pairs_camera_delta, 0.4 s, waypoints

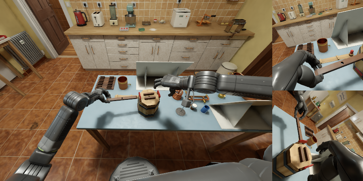R 149 0 563, -5 38 92, -82 -54 17, 73, tips 15 2 124, 24 91 125, 7 91 125, -10 40 66, -22 39 59. L -175 56 635, 43 50 75, 16 78 -61, 14, tips 15 -31 124, 24 -61 125, 5 -60 125, -10 -43 55, -22 -42 51. Base. Head -8 48. Camera 670, 0 -67 -74

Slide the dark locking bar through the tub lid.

R: grip=-1 thumb thumb_x=+0 thumb_y=+0 thumb_z=+0 index index_x=+0 index_y=+0 index_z=+0 middle middle_x=+0 middle_y=+0 middle_z=+0 ring ring_x=+0 ring_y=+0 ring_z=+0 little little_x=+1 little_y=+0 little_z=-1 | L: position x=-6 y=+0 z=+0 rotation rx=+0.0 ry=+0.0 rz=-0.1 grip=-14 thumb thumb_x=+2 thumb_y=-21 thumb_z=-8 index index_x=-2 index_y=+8 index_z=-3 middle middle_x=+0 middle_y=+11 middle_z=-5 ring ring_x=+0 ring_y=+0 ring_z=+0 little little_x=+0 little_y=+0 little_z=+0 | base forward=+0 left=+0 turn_left=+0.0 | head pan=-0.1 tilt=+0.0
